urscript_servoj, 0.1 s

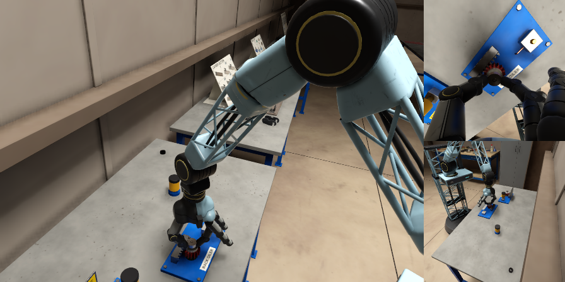R joints -23 35 -17 114 18 33 111, 644 103 77, 0 0 -100, -44 -90 0, 22, tips 0 -24 175, 30 113 166, 0 21 177, -30 108 170. Torso joints 545. Base. Camera 189 527 773, 60 -63 -49, -70 -71 6
servoj([-0.4080, 0.6138, -0.2898, 1.9964, 0.3062, 0.5738, 1.9335])
rq_move(218)
set_thumb([0.000, -0.024, 0.175])
set_index([0.030, 0.113, 0.166])
set_middle([0.000, 0.021, 0.177])
set_ring([-0.030, 0.108, 0.170])
set_torso([0.545])
set_base([0.000, 0.000, 0.0000])

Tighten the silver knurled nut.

servoj([-0.4355, 0.6206, -0.3299, 1.9948, 0.3601, 0.5758, 2.0579])
rq_move(243)
set_thumb([0.000, 0.001, 0.164])
set_index([0.030, 0.105, 0.171])
set_middle([0.000, -0.016, 0.158])
set_ring([-0.030, 0.109, 0.169])
